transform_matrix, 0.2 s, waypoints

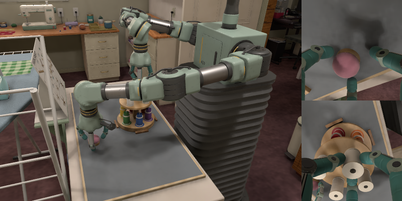R 419 -36 183, 0 0 -100, -59 81 0, 25, tips 0 -19 146, 19 11 146, -18 11 147. L 660 111 37, -4 -20 -98, 21 96 -21, 62, tips 0 39 147, 34 -19 147, -34 -19 147. Base. Camera 723 910 638, -31 -82 -48, -94 34 2
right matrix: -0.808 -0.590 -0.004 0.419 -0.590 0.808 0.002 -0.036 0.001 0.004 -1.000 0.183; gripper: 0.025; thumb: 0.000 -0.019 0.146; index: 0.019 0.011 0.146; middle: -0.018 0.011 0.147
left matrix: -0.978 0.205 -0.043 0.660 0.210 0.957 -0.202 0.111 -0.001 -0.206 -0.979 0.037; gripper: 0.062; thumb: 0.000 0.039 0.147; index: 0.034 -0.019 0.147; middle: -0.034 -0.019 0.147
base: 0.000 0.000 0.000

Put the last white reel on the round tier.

right matrix: -0.807 -0.590 -0.004 0.419 -0.590 0.807 0.002 -0.036 0.002 0.004 -1.000 0.160; gripper: 0.010; thumb: 0.000 -0.014 0.144; index: 0.008 0.007 0.141; middle: -0.007 0.007 0.142
left matrix: -0.978 0.205 -0.043 0.660 0.209 0.957 -0.202 0.111 0.000 -0.206 -0.979 0.037; middle: -0.033 -0.019 0.147
